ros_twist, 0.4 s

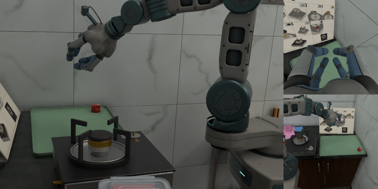R 638 -197 252, 66 -46 -60, -72 -60 -34, 26, tips 0 -23 158, 23 0 157, 0 23 157, -22 0 158. Base. Camera 558 975 453, -11 -96 -26, -99 10 5

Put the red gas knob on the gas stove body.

twist: {linear: {x: -0.013, y: -0.165, z: -0.055}, angular: {x: 0.09, y: -0.17, z: -0.68}}
gripper: {position: 0.026}
thumb: {thumb_x: 0.000, thumb_y: 0.000, thumb_z: 0.000}
index: {index_x: 0.000, index_y: 0.000, index_z: 0.000}
middle: {middle_x: 0.000, middle_y: 0.000, middle_z: 0.000}
ring: {ring_x: 0.000, ring_y: 0.000, ring_z: 0.000}
cmd_vel: {linear: {x: 0.000, y: 0.000}, angular: {z: 0.000}}
